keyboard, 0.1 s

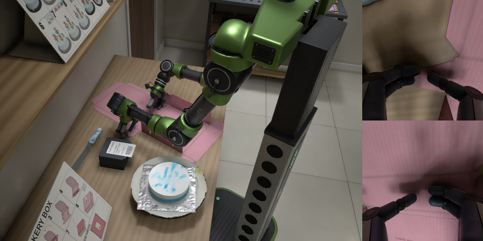R -74 1217 1401, -11 98 -15, 56 19 81, 20, tips 0 -19 129, 12 18 130, -12 18 130. L -197 1218 1221, -5 100 -6, 57 8 82, 19, tips 0 17 128, 12 -18 130, -12 -21 132. Base. Camera 1221, 4 68 74, 100 -5 0

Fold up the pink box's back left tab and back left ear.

R> z7 L> d1 r1 w2 k1 j1 z5 thumb 0 1 0 middle 0 2 -1
